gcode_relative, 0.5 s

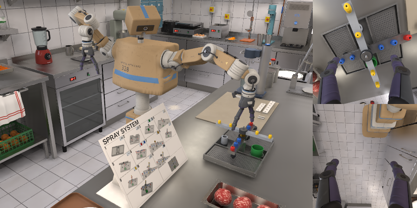R 288 -192 289, 0 0 -100, 0 100 0, 126, tips 0 -74 146, 0 74 147. L 200 760 166, -1 -2 -100, -95 32 0, 126, tips 0 74 147, 0 -73 147. Base. Camera 1407 1064 774, -76 -51 -40, -56 83 1

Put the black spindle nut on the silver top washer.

T1 G91 G1 X0.6 Y0.0 Z-0.1
T2 G91 G1 X-37.3 Y-1.7 Z13.4 A0.4 B-0.2 C2.8 S103.2
T2 M100 (thumb) 0.0 -14.5 -0.9
T2 M100 (index) 0.0 16.0 -0.6
